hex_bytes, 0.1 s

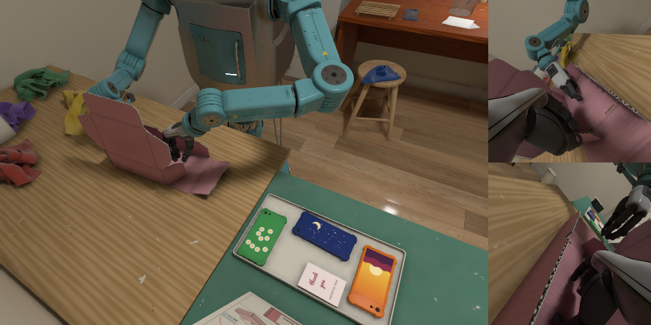R -367 655 632, -8 99 -13, 82 -1 -57, 40, tips 15 9 115, 15 84 116, 6 43 74. L -218 574 540, -15 98 -14, 91 8 -41, 8, tips 15 -36 124, 21 -59 125, 5 -58 125. Base. Camera 664, -5 75 66, 100 6 0

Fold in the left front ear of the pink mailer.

80080080080080080098F7FE80D8048008008008008008008268268E48017E4803FFF80080080080080D80080080F800800800800
